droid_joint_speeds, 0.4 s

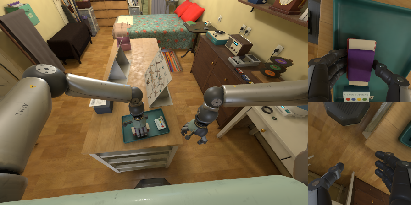R joints 92 53 -114 129 -71 -13 122, 371 -242 915, -1 0 -100, 76 65 0, 69, tips 0 -44 145, 23 42 147, 0 43 147, -23 42 147. L joints 90 13 -120 95 -60 -3 6, 475 53 856, 1 1 -100, 97 24 1, 52, tips 0 35 145, 23 -35 146, 0 -35 147, -23 -35 147. Torso joints 811. Base. Head -5 50. Camera 130 -7 1534, 63 -5 -77, -8 -100 0

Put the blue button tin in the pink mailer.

[-0.03, -0.24, 0.08, -0.17, -0.02, 0.08, 0.23, 0.37, 0.000, -0.016, 0.000, 0.000, 0.018, 0.001, 0.000, 0.017, 0.000, 0.000, 0.018, 0.000, 0.28, 0.20, 0.21, 0.35, -0.25, 0.15, 0.24, 0.70, 0.000, 0.000, 0.000, 0.000, 0.000, 0.000, 0.000, 0.000, 0.000, 0.000, 0.000, 0.000, 0.000, 0.000, 0.000, 0.000, 0.00, 0.00]
